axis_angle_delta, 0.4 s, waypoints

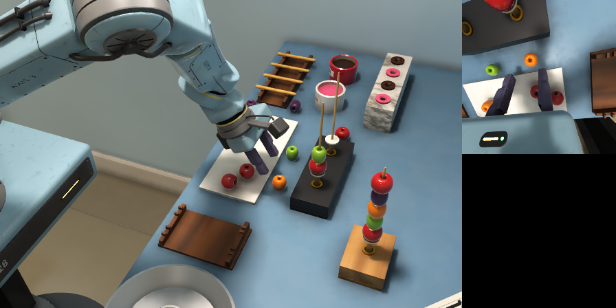R 478 312 64, 49 0 -87, 0 -100 0, 40. Camera 739 -334 740, -33 66 -68, 91 40 -5

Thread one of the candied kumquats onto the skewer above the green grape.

position: 2.3 0.1 -4.5; rotation: 0.35 0.93 -0.08 0.5
